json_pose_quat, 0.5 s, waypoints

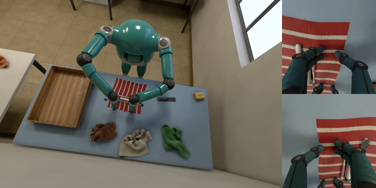R 546 -89 17, -4 0 -100, -100 -1 4, 26, tips 0 -23 145, 12 21 146, -12 21 146. L 549 60 17, -3 0 -100, 100 -2 -3, 28, tips 0 24 145, 12 -21 146, -12 -21 146. Base. Camera 864 63 1117, -38 5 -92, -12 99 10
{"right": {"position": [0.546, -0.089, 0.017], "rotation": [0.014, 0.709, -0.705, -0.013], "gripper": 0.026, "thumb": [0.000, -0.023, 0.145], "index": [0.012, 0.021, 0.146], "middle": [-0.012, 0.021, 0.146]}, "left": {"position": [0.549, 0.060, 0.017], "rotation": [0.008, -0.712, -0.702, 0.011], "gripper": 0.028, "thumb": [0.000, 0.024, 0.145], "index": [0.012, -0.021, 0.146], "middle": [-0.012, -0.021, 0.146]}, "base": [0.000, 0.000, 0.000]}

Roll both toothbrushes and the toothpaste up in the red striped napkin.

{"right": {"position": [0.547, -0.089, 0.017], "rotation": [0.010, 0.709, -0.705, -0.013], "thumb": [0.000, -0.022, 0.146]}, "left": {"position": [0.551, 0.060, 0.016], "rotation": [0.002, -0.713, -0.702, 0.007], "thumb": [0.000, 0.024, 0.146]}}
